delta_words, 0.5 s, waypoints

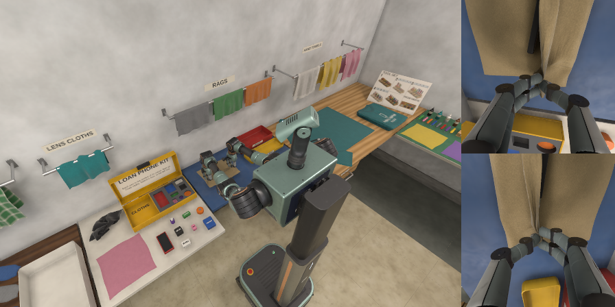R -33 1240 1185, -8 99 11, -59 -13 80, 0, tips 0 -5 144, 12 9 146, -12 6 146. L -199 1239 1070, -9 99 12, 58 15 -80, 0, tips 0 10 145, 12 -2 147, -12 -3 146. Base. Camera 2072, -2 69 73, 100 3 0

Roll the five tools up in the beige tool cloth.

R left 11 down 11 away 16 tipaway 4 cw 1 tipleft 3t500514493i500488495m500490495 L left 15 down 9 away 21 tipaway 5 tipleft 4t500485493i500513494m500510495 B500500500
